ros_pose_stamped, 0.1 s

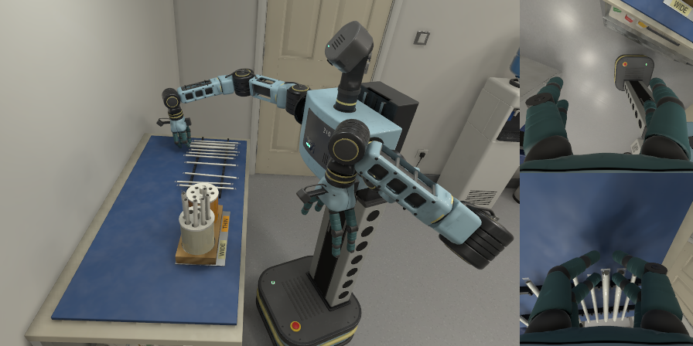R 453 -525 46, -18 -2 -98, -37 -92 8, 15, tips 19 -16 131, 19 16 131, -19 16 131, -19 -16 131. L 302 329 290, 0 0 -100, 0 -100 0, 112, tips 19 66 131, 19 -66 131, -19 -66 131, -19 66 131. Base. Camera 668 727 795, -35 -73 -58, -92 39 7
right_pose: {position: {x: 0.4534, y: -0.5253, z: 0.0462}, orientation: {x: 0.977, y: -0.193, z: -0.088, w: 0.026}}
right_gripper: {position: 0.0151}
right_thumb: {thumb_x: 0.0185, thumb_y: -0.0155, thumb_z: 0.1308}
right_index: {index_x: 0.0186, index_y: 0.0158, index_z: 0.1307}
right_middle: {middle_x: -0.0186, middle_y: 0.0159, middle_z: 0.1313}
right_ring: {ring_x: -0.0186, ring_y: -0.0161, ring_z: 0.1311}
left_pose: {position: {x: 0.3018, y: 0.3294, z: 0.2901}, orientation: {x: -1.000, y: 0.000, z: 0.001, w: 0.001}}
left_gripper: {position: 0.1117}
left_thumb: {thumb_x: 0.0185, thumb_y: 0.0661, thumb_z: 0.1310}
left_index: {index_x: 0.0186, index_y: -0.0661, index_z: 0.1310}
left_middle: {middle_x: -0.0186, middle_y: -0.0661, middle_z: 0.1310}
left_ring: {ring_x: -0.0186, ring_y: 0.0661, ring_z: 0.1310}
base: {forward: 0.0000, left: 0.0000, turn_left: 0.000}

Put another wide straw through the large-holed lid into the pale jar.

right_pose: {position: {x: 0.4526, y: -0.5253, z: 0.0400}, orientation: {x: 0.977, y: -0.193, z: -0.087, w: 0.026}}
right_thumb: {thumb_x: 0.0185, thumb_y: -0.0153, thumb_z: 0.1308}
right_middle: {middle_x: -0.0186, middle_y: 0.0158, middle_z: 0.1312}
right_ring: {ring_x: -0.0186, ring_y: -0.0156, ring_z: 0.1312}
left_pose: {position: {x: 0.3017, y: 0.3294, z: 0.2901}, orientation: {x: -1.000, y: 0.000, z: 0.001, w: 0.001}}
base: {forward: 0.0000, left: 0.0001, turn_left: 0.000}
